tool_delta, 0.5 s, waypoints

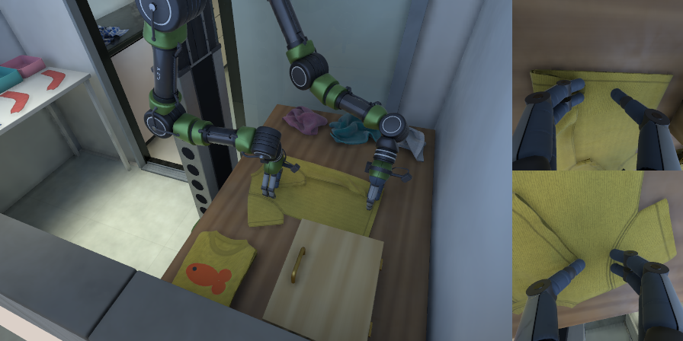R 0 784 722, -7 99 -12, -40 -14 -91, 36, tips 0 -27 145, 12 26 147, -12 26 147. L 307 781 650, -7 99 -12, -48 -14 -87, 38, tips 0 28 146, 12 -27 147, -12 -27 146. Base. Camera 813, -5 69 72, 100 7 0

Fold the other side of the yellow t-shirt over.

R497528492500500500499t500500500i500500500m500500500 L498529492500500500499t500500500i500500500m500500500
